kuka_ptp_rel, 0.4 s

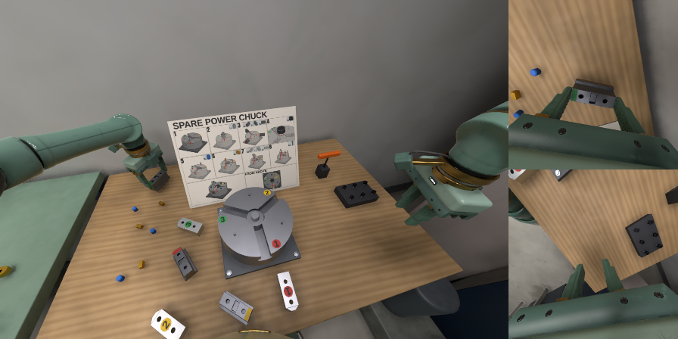R joints 118 81 -106 131 -121 110 -71, 352 -342 197, 0 0 -100, 100 -8 0, 33. L joints 90 46 -99 66 117 -88 -63, 573 378 56, 0 0 -100, 95 -32 0, 76. Torso joints 321. Base. Camera 154 2 538, 69 1 -72, 1 -100 0

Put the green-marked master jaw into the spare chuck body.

R: PTP_REL {A1 -0.32, A2 -0.24, A3 -0.19, A4 -0.29, A5 -0.01, A6 -0.43, A7 0.14}
L: PTP_REL {A1 4.35, A2 12.18, A3 -1.14, A4 25.30, A5 -1.77, A6 -3.11, A7 -4.42}
L: GRIP(64.0)
SET_torso({t1 1.5})
